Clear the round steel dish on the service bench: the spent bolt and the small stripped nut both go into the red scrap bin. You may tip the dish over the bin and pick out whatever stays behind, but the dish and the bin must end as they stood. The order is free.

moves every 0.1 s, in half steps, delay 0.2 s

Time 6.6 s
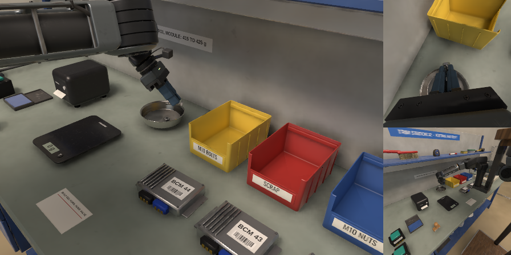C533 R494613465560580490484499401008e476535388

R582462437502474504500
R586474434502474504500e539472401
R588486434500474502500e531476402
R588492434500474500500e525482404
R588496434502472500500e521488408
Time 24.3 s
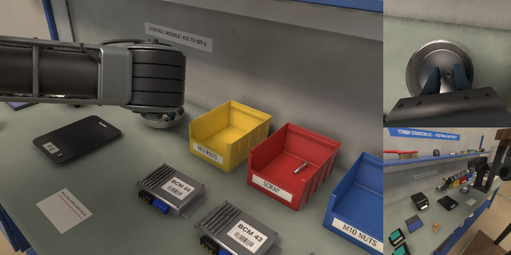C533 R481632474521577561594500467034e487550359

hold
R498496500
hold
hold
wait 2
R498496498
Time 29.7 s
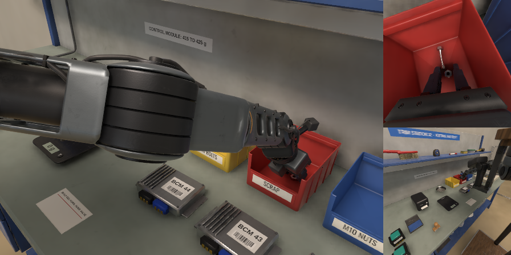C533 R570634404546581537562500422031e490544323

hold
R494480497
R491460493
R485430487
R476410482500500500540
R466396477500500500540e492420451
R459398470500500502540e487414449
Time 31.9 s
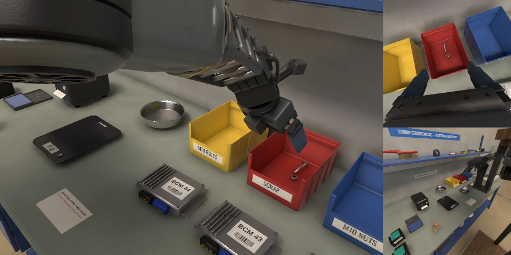C533 R550594388546581536562500422094e480509296

hold
hold
hold
hold
hold
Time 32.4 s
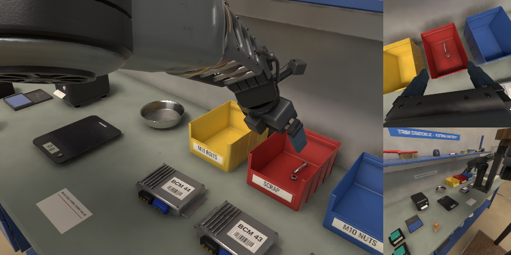C533 R550594388546581536562500422094e480509296

done
